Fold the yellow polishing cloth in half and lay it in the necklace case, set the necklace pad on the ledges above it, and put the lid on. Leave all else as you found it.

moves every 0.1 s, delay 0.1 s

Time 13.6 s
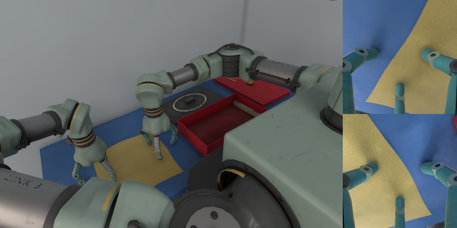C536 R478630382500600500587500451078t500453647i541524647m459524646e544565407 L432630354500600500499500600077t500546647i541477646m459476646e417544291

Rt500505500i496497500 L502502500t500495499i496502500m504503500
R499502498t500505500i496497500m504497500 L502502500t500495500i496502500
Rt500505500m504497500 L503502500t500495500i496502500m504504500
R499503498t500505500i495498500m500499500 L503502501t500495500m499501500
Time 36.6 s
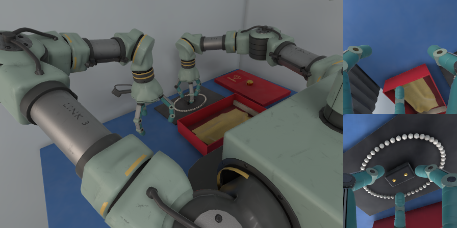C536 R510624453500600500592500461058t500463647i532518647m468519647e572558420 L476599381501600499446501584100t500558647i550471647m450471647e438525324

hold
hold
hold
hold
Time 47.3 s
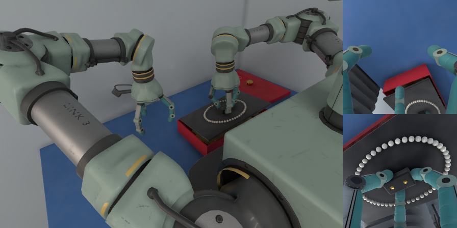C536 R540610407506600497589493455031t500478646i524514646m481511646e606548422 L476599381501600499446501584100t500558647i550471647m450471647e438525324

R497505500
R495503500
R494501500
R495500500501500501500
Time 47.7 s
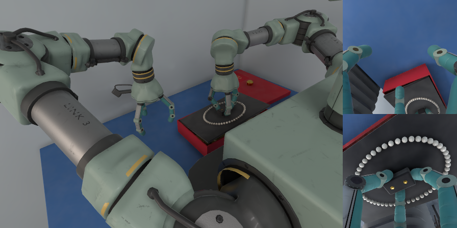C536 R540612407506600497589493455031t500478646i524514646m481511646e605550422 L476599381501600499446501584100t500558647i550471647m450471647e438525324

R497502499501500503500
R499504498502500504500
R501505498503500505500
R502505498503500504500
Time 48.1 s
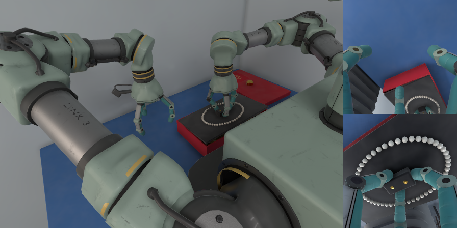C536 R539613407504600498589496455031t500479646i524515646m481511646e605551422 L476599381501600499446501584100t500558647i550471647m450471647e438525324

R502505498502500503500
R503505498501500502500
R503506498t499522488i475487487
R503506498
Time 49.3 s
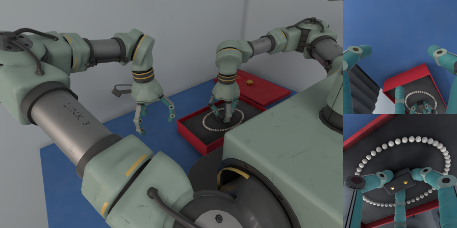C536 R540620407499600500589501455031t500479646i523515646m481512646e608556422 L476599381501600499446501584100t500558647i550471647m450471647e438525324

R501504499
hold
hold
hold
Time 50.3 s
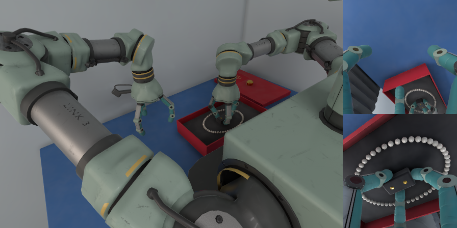C536 R540621407499600500589501455035t500477646i525515646m479512646e608557423 L476599381501600499446501584100t500558647i550471647m450471647e438525324

Rt500496500i503502500m496502500
Rt500490500i506503500m491505500
Rt500492500m490506500
Ri504501501m490505500
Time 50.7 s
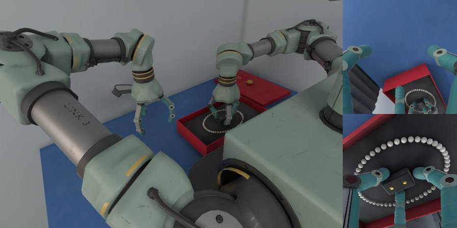C536 R540621407499600500589501455046t500469646i528518646m475515646e609557422 L476599381501600499446501584100t500558647i550471647m450471647e438525324

Rm493504500
R499496498
R500487499i502500500m501499500
R501475500i501500500m503498500
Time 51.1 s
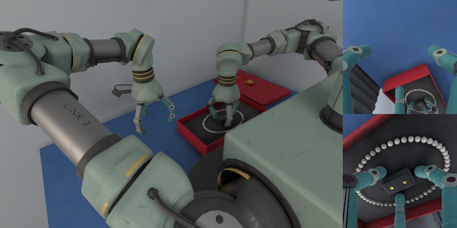C536 R540621407499600500589501455056t500466646i531518647m466520646e608557423 L476599381501600499446501584100t500558647i550471647m450471647e438525324

R504462505i499499500m504498500
R510455513i498499500
R521461529
R532472545
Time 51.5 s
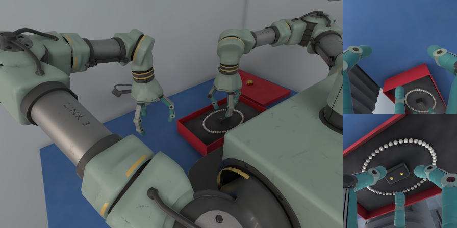C536 R542610410499600500589501455053t500466646i530518647m470518646e610551422 L476599381501600499446501584100t500558647i550471647m450471647e438525324

R540485556
R544493561
R545497563
R545499564
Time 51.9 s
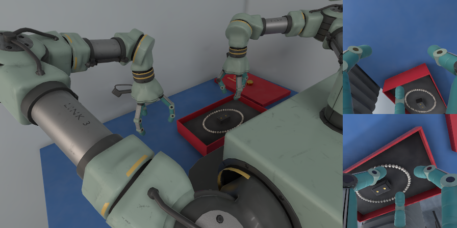C536 R553605428499600500589501455052t500466646i530517647m470517646e622547419 L476599381501600499446501584100t500558647i550471647m450471647e438525324

R545499564
R545499563
R545498563
R545498563
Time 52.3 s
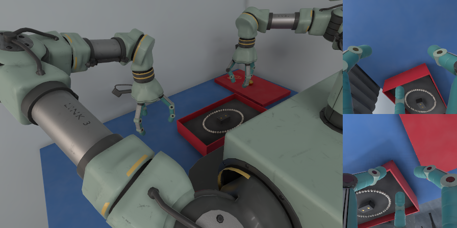C536 R567605450499600499589501455052t500466646i530517647m470517646e629547416 L476599381501600499446501584100t500558647i550471647m450471647e438525324

R544499563
R542504560
R535515550
R527526538
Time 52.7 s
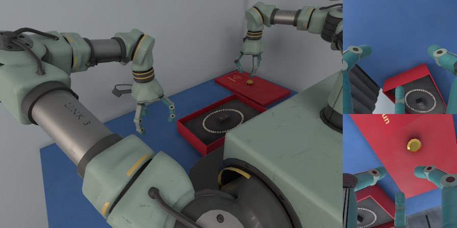C536 R581606471499600499589501455052t500466646i530517647m470517646e628547417 L476599381501600499446501584100t500558647i550471647m450471647e438525324

R516532523
R508531511
R503520503
R501510500
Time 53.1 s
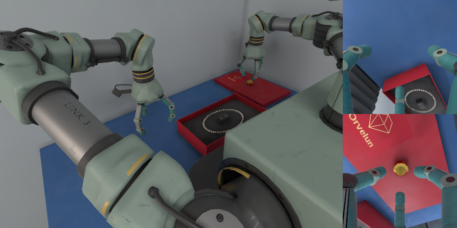C536 R586616480499600500589500455052t500466646i530517647m470517646e624552419 L476599381501600499446501584100t500558647i550471647m450471647e437525323

hold
hold
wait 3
R499497498
hold
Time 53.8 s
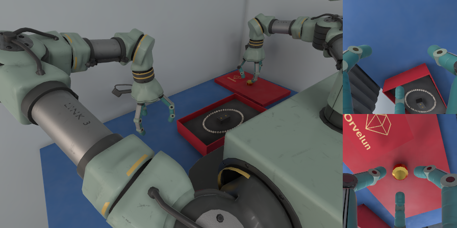C536 R587618480499600500589501455052t500466646i530517647m470517646e624554419 L476599381501600499446501584100t500558647i550471647m450471647e437525323

hold
hold
R500500498
R499507498
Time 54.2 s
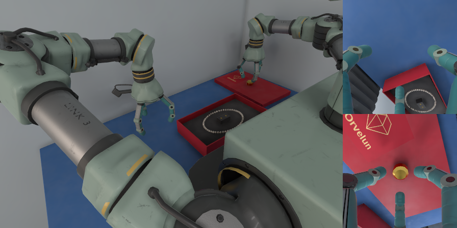C536 R586618480499600500589501455052t500466646i530517647m470517646e624554419 L476599381501600499446501584100t500558647i550471647m450471647e437525323

R499515498
R499519498500500499500
R500518498
R500511499
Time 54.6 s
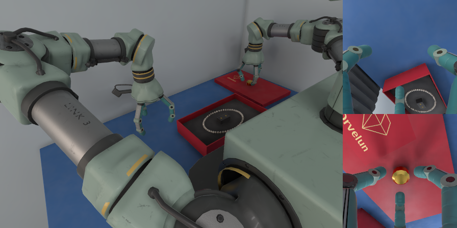C536 R586622480500600500589500455052t500466646i530517647m470517646e624556419 L476599381501600499446501584100t500558647i550471647m450471647e437525323

R500505498
hold
hold
hold
Rt500503500i496498500m503498500
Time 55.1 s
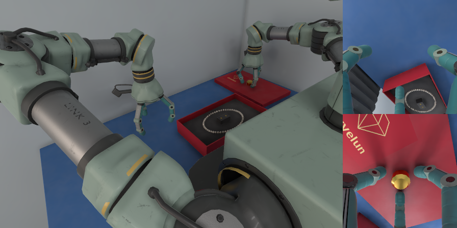C536 R586625480500600500589500455052t500466646i530517647m470517646e623557419 L476599381501600499446501584100t500558647i550471647m450471647e437525323

Rt500504500
Ri496498500m503498500
Rt500504500i496498500m503498500
Rt500504500i496498500m503498500
Rt500504500i496497500m503498500
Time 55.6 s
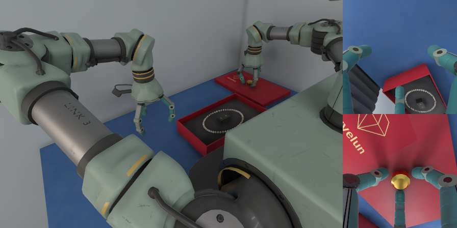C536 R586625480500600500589500455044t500471646i526515647m474515646e623557419 L476599381501600499446501584100t500558647i550471647m450471647e437525323

Rt500504500i496497500m503498500
Rt500504500i496497500m503498500
Rt500504500i496498500m503498500
Rt500504500i496498500m503498500
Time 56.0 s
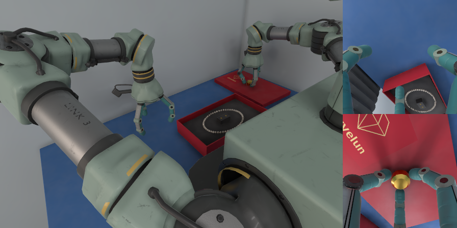C536 R586625480500600500589500455035t500476646i522512647m477513646e623557419 L476599381501600499446501584100t500558647i550471647m450471647e437525324

Rt500504501i499500500m503498501
Rt500499501m503498501
Rt500499500m504498501
Rm505497500
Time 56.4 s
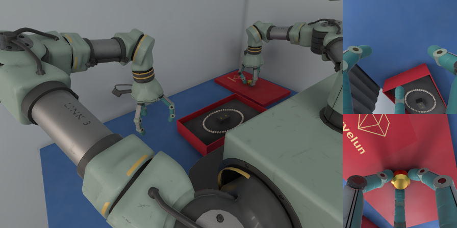C536 R586625480500600500589500455030t500478647i521512647m481511647e623557419 L476599381501600499446501584100t500558647i550471647m450471647e437525323

Rt500507498i493496497m506496497
Rt500515494i483490492m516491491
Rt500522490i474485485m524486484
Rt500522488i473484483m526485482
R500496499t500521489m525485483
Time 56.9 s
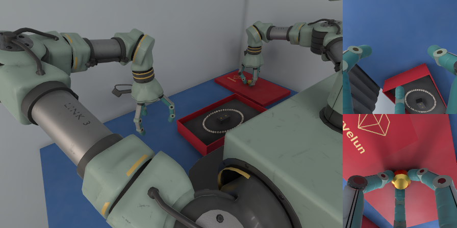C536 R586625480500600500589500455025t500481646i520511646m483510646e623557419 L476599381501600499446501584100t500558647i550471647m450471647e438525324

R500486499
R500471499
R499453498
R498441495500501500500
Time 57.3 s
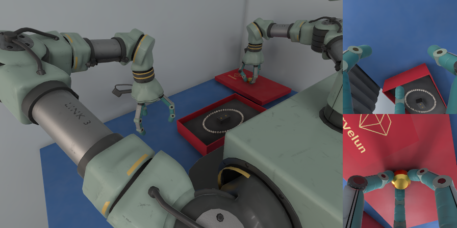C536 R586620480500600500589500455025t500481646i520512646m483510646e623556419 L476599381501600499446501584100t500558647i550471647m450471647e437525324

R491441485500507500500
R483449474500515500500
R474467460499524500500
R468482449499530500500
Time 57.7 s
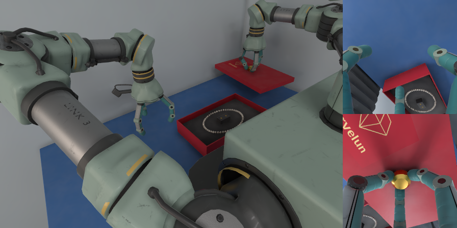C536 R583603475500600500585500447025t500481646i520512646m483509646e625547418 L476599381501600499446501584100t500558647i550471647m450471647e437525323

R463492442499534500500
R461496439500536500500
R460497438500537500500i473485483m525487483
R460498438500538500500
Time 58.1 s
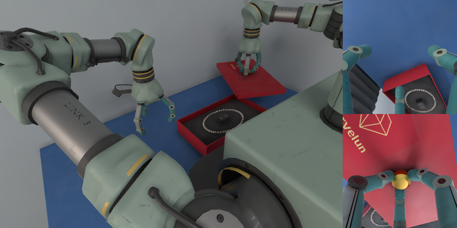C536 R572600457500600500559500419025t500481646i520512646m483509646e629546416 L476599381501600499446501584100t500558647i550471647m450471647e437525324

R460499438499538501500
R460499438499538502500
R460499439500537503500
R460498439500537504500
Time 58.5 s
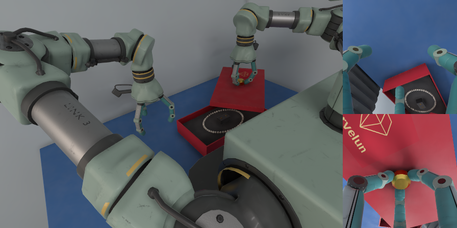C536 R560600437499600501521501402025t500481646i519512646m483510646e628548417 L476599381501600499446501584100t500558647i550471647m450471647e438525324

R460498438500537504500
R462499439500537504500e469508511
R466501446500534504500e467507510
R472505455500530503500
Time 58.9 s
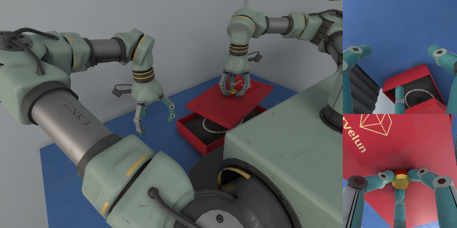C536 R547600417495600503480502402025t500481646i519512646m483510646e621551420 L476599381501600499446501584100t500558647i550471647m450471647e438525324

R480511468499521502500
R487516479m525487484
R494514489
R497508495500501501500
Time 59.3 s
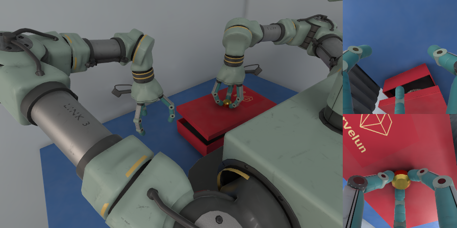C536 R541604407494600503459500409025t500481646i519512646m483510646e612554422 L476599381501600499446501584100t500558647i550471647m450471647e438525324

hold
hold
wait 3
R501499499m525488485
hold
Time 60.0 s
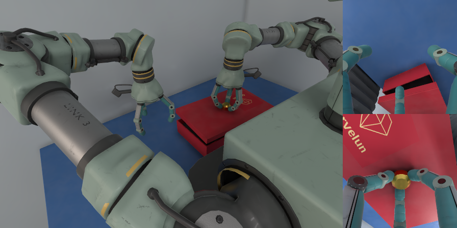C536 R540606406493600503458500409025t500481646i519512646m483510646e612556422 L476599381501600499446501584100t500558647i550471647m450471647e438525324

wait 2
R500499499
R500500500500498499500
R499501501501497499500
R499503500
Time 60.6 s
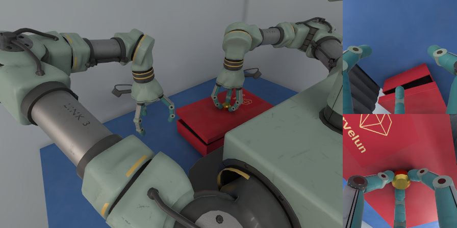C536 R541606406493600503459500409025t500481646i519512646m483510646e612556422 L476599381501600499446501584100t500558647i550471647m450471647e438525324

R499504500
R499505499500499500500
R497504500
R495503500
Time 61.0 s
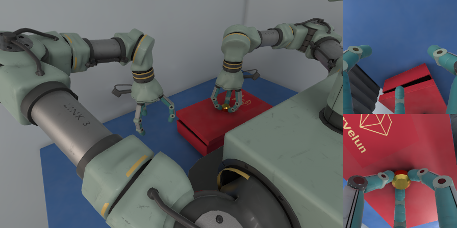C536 R540608407494600504461501408025t500481646i519512646m483510646e611557422 L476599381501600499446501584100t500558647i550471647m450471647e438525324

R494501500
R494501500500500499500
R495503500499500497500
R496504500498500496500
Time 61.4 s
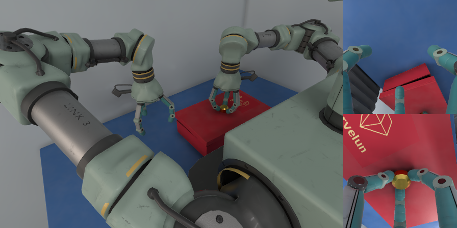C536 R539609407494600503461501408025t500481646i519512646m483510646e610557422 L476599381501600499446501584100t500558647i550471647m450471647e438525324

R497505500498500496500m525489485
R498506500498500496500
R499506500
R501506499499500498500
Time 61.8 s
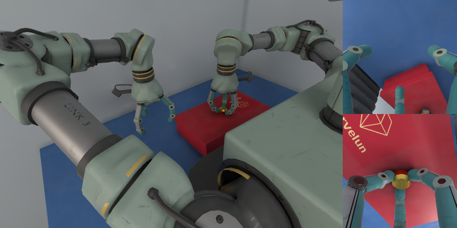C536 R538612407499600501461500408025t500481646i520512646m483510646e607557423 L476599381501600499446501584100t500558647i550471647m450471647e438525324

R502505499
R502505498
R502504498
R501504498
